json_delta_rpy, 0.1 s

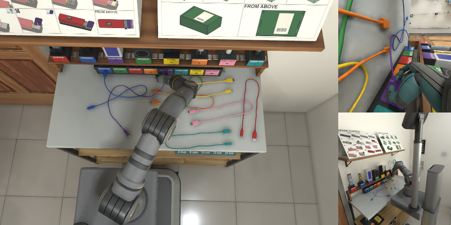R 611 -117 30, 70 -4 -71, 7 100 1, 6, tips 16 26 90, 15 51 91, 6 38 53. Base. Camera 90 -152 1145, 29 1 -96, 3 -100 0

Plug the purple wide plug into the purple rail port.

{"arm": {"position": {"x": 0.0, "y": -0.4, "z": -0.5}, "rotation": {"roll": -0.3, "pitch": 0.0, "yaw": 1.5}, "grip": 0.00}}
